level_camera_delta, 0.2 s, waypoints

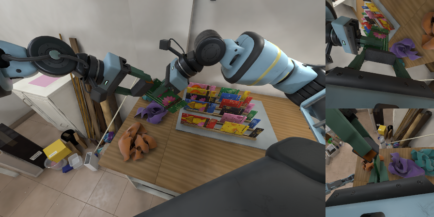R -24 274 332, -67 74 5, 7 0 100, 4. L -75 237 321, 70 60 39, -67 75 4, 74. Base. Camera 507, 0 73 68, 100 0 0

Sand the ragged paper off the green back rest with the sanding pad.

R499501498499500500497 L532469499498500501490 B500500500
